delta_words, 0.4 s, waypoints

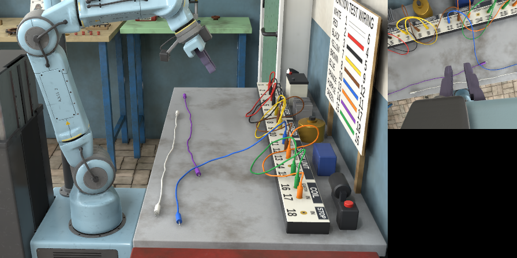R 40 356 1295, 54 83 -9, -8 -5 -100, 21. Base. Camera 597, 0 38 93, 100 1 0

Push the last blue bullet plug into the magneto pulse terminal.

R right 9 down 5 tipaway 1 ccw 1 tipleft 2 B500499500
